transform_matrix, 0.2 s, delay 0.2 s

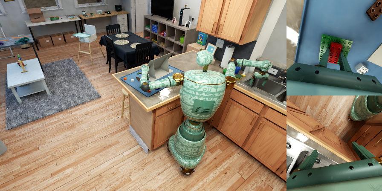R 208 -567 180, 0 0 -100, 0 100 0, 110. L 269 573 31, 0 -1 -100, 87 -48 0, 30. Base. Camera -1340 399 1098, 79 10 -60, 12 -99 0
right matrix: -1.000 0.000 -0.002 0.208 0.000 1.000 0.000 -0.567 0.002 0.000 -1.000 0.180; gripper: 0.110
left matrix: 0.484 0.875 -0.003 0.269 0.875 -0.484 -0.006 0.573 -0.007 0.000 -1.000 0.031; gripper: 0.030
base: 0.000 0.000 0.000

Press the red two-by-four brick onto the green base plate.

right matrix: -1.000 0.000 -0.001 0.207 0.000 1.000 0.000 -0.567 0.001 0.000 -1.000 0.181
left matrix: 0.485 0.875 -0.009 0.269 0.875 -0.485 -0.012 0.573 -0.015 -0.002 -1.000 0.031; gripper: 0.050
